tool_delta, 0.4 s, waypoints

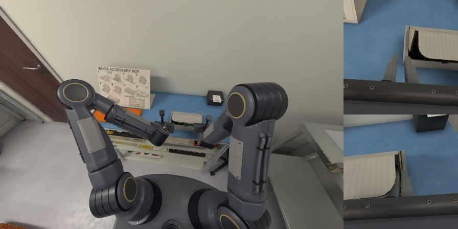R 192 614 436, 12 53 84, 99 1 -15, 2. L -32 580 412, 10 64 76, 99 0 -13, 14. Base. Head 8 50. Camera 703, 0 77 64, 100 0 0

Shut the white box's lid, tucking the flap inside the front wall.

R500500500500499500498 L540498486493478558524 B500500500
